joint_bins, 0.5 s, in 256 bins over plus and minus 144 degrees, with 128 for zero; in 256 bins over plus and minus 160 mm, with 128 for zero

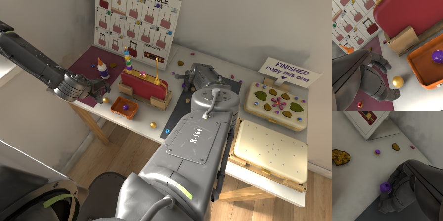R joints 67 13 -107 35 102 -27 2, 655 -116 7, -13 9 -99, 94 32 -9, 13, tips 14 21 90, 14 56 91, 5 37 62, -8 33 55, -18 32 49. L joints 77 41 -127 118 16 -69 119, 426 166 41, -1 0 -100, -99 -17 1, 45, tips 13 -11 104, 20 -68 105, 6 -68 105, -8 -34 55, -18 -33 50. Torso joints 788. Base. Camera 149 -220 644, 47 17 -87, 41 -91 4

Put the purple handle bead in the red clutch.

128 127 129 127 128 128 127 0 128 127 127 129 123 126 128 128 126 128 128 125 129 128 127 128 128 128 128 128 128 128 143 128 128 128 128 128 128 128 128 128 128 128 128 128 128 128 128 128 128 128
